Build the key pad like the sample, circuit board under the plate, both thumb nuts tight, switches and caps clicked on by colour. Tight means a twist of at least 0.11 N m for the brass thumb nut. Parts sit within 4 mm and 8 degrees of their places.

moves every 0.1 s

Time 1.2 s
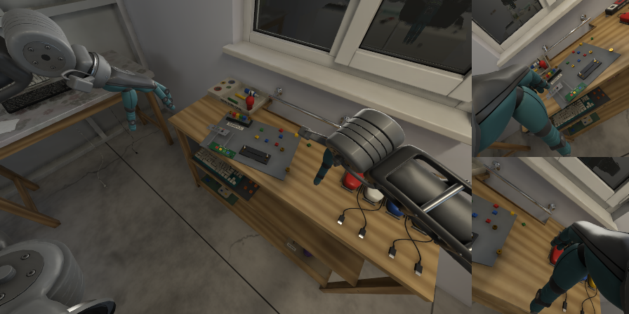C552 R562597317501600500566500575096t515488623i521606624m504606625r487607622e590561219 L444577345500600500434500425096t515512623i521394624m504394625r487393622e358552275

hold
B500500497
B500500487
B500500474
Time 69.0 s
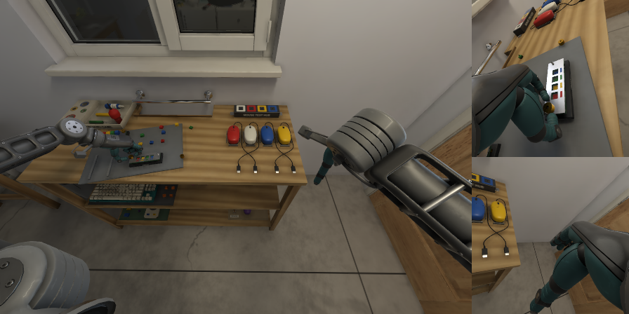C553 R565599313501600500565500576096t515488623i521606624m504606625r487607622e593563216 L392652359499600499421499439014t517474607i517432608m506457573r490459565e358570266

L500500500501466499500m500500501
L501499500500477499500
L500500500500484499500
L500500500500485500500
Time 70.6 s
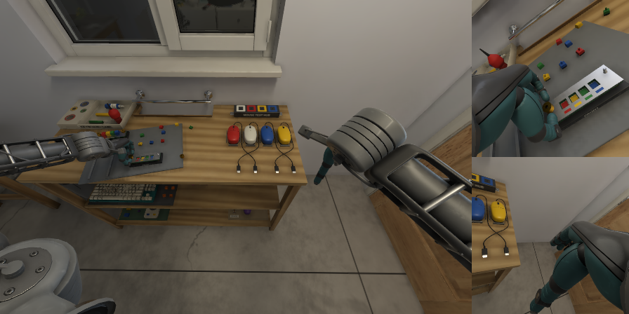C552 R560597316501600500565500576096t515488623i521606624m504606625r487607622e589561218 L388649362500600499512499401014t517474607i517432608m506457574r490459566e355554270

L501500500500445501500
L500499501500442501500
L500500500500441501500
L500500500499441501500
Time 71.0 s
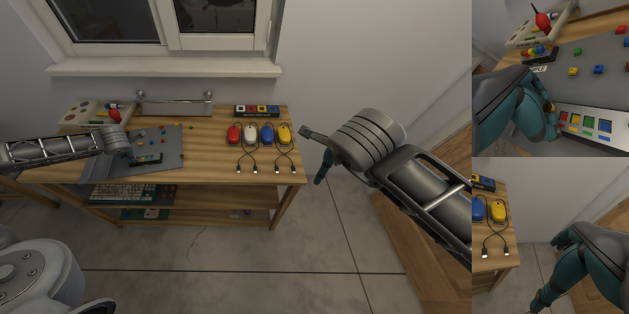C552 R560597316501600500565499576096t515488623i521606624m504606625r487607622e589561218 L388649362501600500582500443014t517474607i517432608m506457574r490459566e358562282

L501500499499441501500
L501500500499442500500
L501500500499457500500
L501501500499479500500
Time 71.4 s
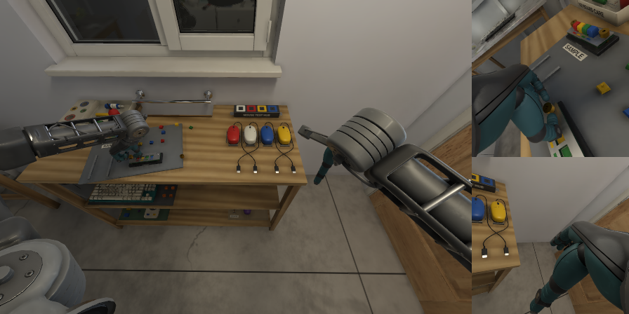C552 R560597316501600500565499576096t515488623i521606624m504606625r487607622e589561218 L388649362500600501599499513014t517474607i517432608m506457574r490459566e365568296

L500501499
hold
hold
L500500500t500495500i501506500
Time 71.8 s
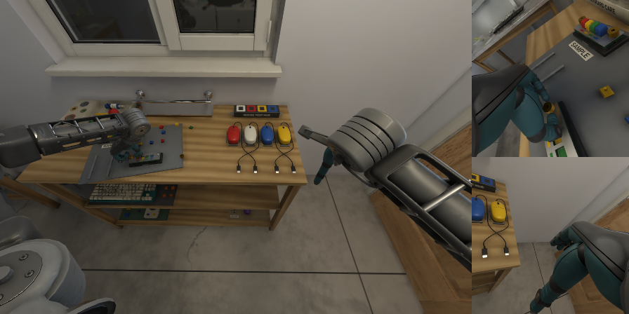C552 R560597316501600500565499576096t515488623i521606624m504606625r487607622e589561218 L388649362500600500598500518014t517474607i517432608m506457574r490459566e366569297

hold
L499500499i501506500
Li500506500
Li500506500
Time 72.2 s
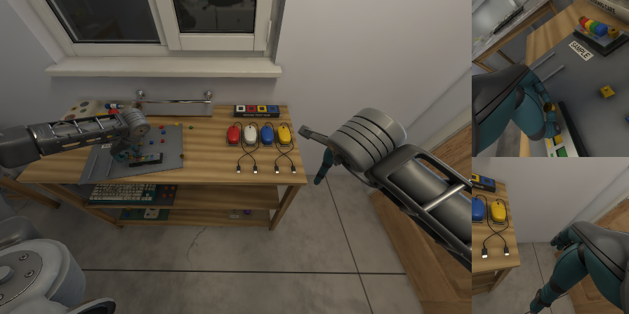C552 R560597316501600500565500576096t515488623i521606624m504606625r487607622e589561218 L388649362500600500598500518006t517469607i518439609m506457574r490459566e366568297

Lt500501499i500502499
L500500500t500498498i501503497m500500498r500500499
Lt500495497i501505496m500500497r500500497
Lm500500497
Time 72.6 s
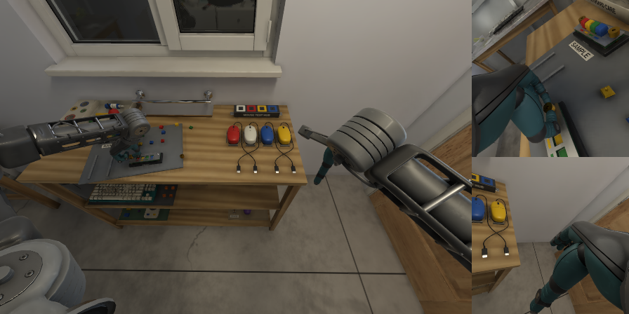C552 R560597316501600500565500576096t515488623i521606624m504606625r487607622e589561218 L388649362500600500598500517006t518469606i518440608m506457572r490459565e366568297

Lt500495498i501507497m500500497r500500497
Lt500497499i501506498m500500497r500500497
Lt500499499i501505498m500500497
Lm500500497r500500497
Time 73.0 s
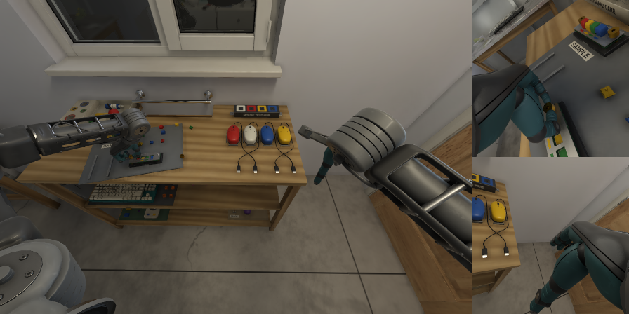C552 R560597316501600500565500576096t515488623i521606624m504606625r487607622e589561218 L388649362500600500598500517005t518468607i518440609m506457569r490459561e366568297

Lm500499498r500499498
L499500500500507500500
L499500500500528500500
L499500500500549500500e482486470
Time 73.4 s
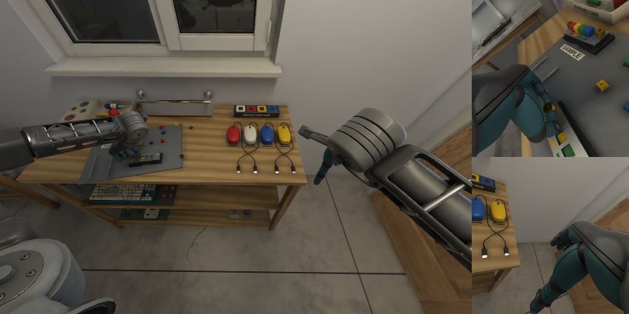C552 R560597316501600500565499576096t515488623i521606624m504606625r487607622e588561218 L387649362500600500600500494006t518469606i518440609m506456566r490458559e364567295

L500500500500559499500
L500500501500558499500t499497499
L500500500500557499500i501505497m500500499e485480460
L501500500500557499500t499496498i501506497m500500498r500499498
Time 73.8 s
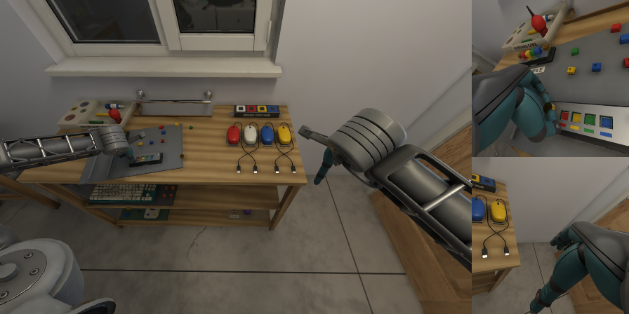C552 R560597316501600500565500576096t515488623i521606624m504606625r487607622e589561218 L387649362500600499565499424005t518468607i518440608m506456566r490458559e357560280

L501500500500558499500i501507497m500499497
L501500500501553499500t499496498i501508496
L500500499501540499500r500499499
L500500499500527499500
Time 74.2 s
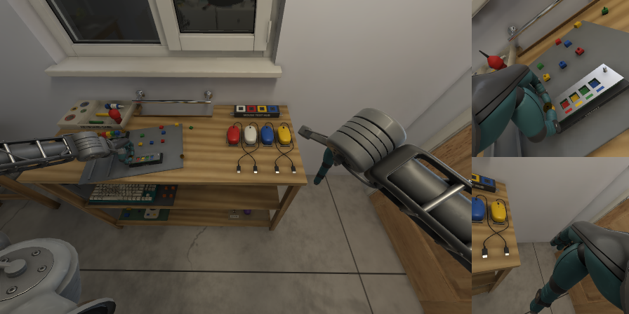C552 R560597316501600500565500576096t515488623i521606624m504606625r487607622e589561218 L388649362499600499510499401005t518468606i518440609m506455563r490457557e356552270

L500501500500521499500m500500499e505486503
L500501500500519499500
L500501499500519499500
L500501499500518500500e515476518
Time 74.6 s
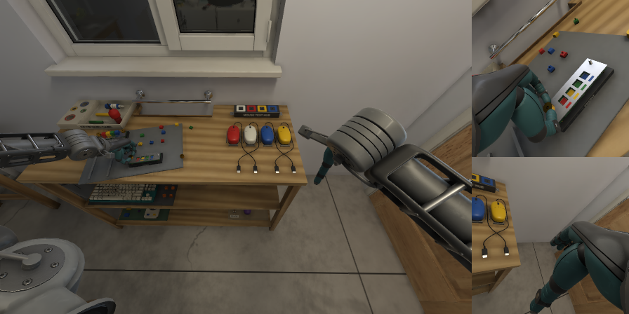C552 R560597316501600500565499576096t515488623i521606624m504606625r487607622e589561218 L388649362500600499479499402005t518468606i518440608m506455563r490457556e359544273

L499500500500515500500
L499500500500512500500t499497498
L499500500500512500500t499498498i502507496
L500500500500512500500t498497498e485528484
